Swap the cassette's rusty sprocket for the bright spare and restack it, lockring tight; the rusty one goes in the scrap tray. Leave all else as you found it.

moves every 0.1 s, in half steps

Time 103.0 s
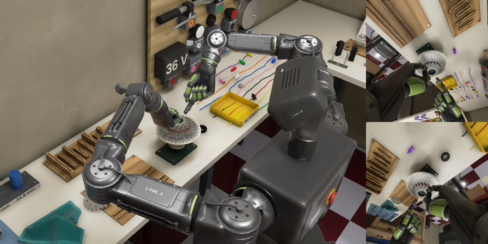C539 R514714544444520420522597509000t533578594i529610622m505541564r490537559l478537554e610674560 L505715531559521578503403524000t533422594i529390621m505460564r490462559l478462555e465688426

hold
L500498496
hold
hold
R498502496 L502502499
R498508496 L502508499
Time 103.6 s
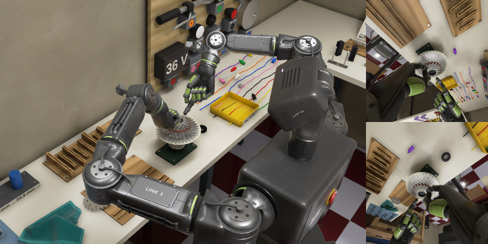C539 R514715544445520419522597509000t533578595i529610622m505541564r490537559l478537554e609674560 L506716531559521578503403524000t533422594i529390621m505460564r490462559l478462555e465689426

R498510496 L502510499
R499508498 L502508499
R500504496 L504504498
R498500492 L504500500
R497498490 L505498502
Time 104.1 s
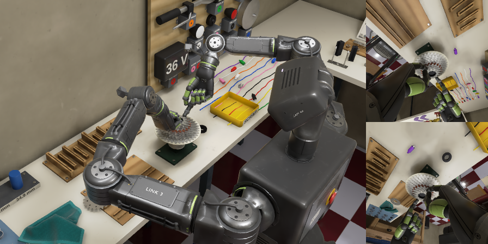C539 R514717544444520419522597509000t533578595i529610622m505541564r490537559l478537554e609675560 L506718532559521578503403524000t533422594i529390621m505460564r490462559l478462555e465690426

R495498491 L504498503
R494498489 L505498504
R494498489 L506498503i500501501
R495496491 L505496502
R497492490i500499500 L505494502
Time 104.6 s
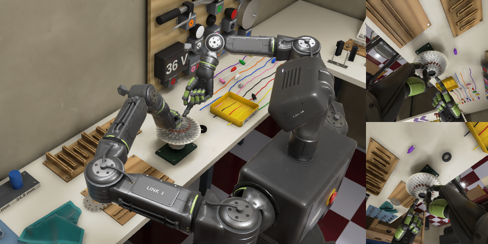C539 R513716543444521420523597510000t533578595i529611621m505541564r490537559l478537554e608675560 L506717532559522578504403525000t533422594i529389621m505460564r490462559l478462555e465689427

R498490492 L504492500
R500490496i500498500 L503490496i500502501
Ri500497501 Li500503501
R500494496i499496501 L501494497
hold
